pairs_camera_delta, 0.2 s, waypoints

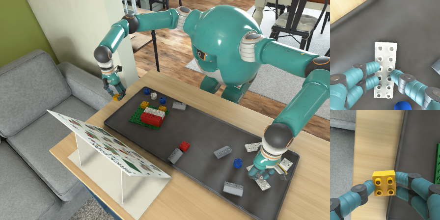R -242 -72 1066, 8 69 72, 89 27 -36, 25, tips 0 -22 145, 12 20 146, -12 21 145. L 341 234 768, 10 69 72, -93 32 -18, 15, tips 0 17 146, 12 -16 147, -12 -16 147. Base. Camera 775, -8 -69 -72

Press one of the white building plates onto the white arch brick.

R: grip=-15 thumb thumb_x=+0 thumb_y=+31 thumb_z=-14 index index_x=+0 index_y=-27 index_z=-13 middle middle_x=+0 middle_y=-24 middle_z=-10 | L: position x=+1 y=+2 z=+1 rotation rx=+0.6 ry=-0.2 rz=+0.1 grip=-15 thumb thumb_x=+0 thumb_y=-5 thumb_z=+0 index index_x=+0 index_y=+6 index_z=+0 middle middle_x=+0 middle_y=+5 middle_z=+0 | base forward=+0 left=+0 turn_left=+0.0
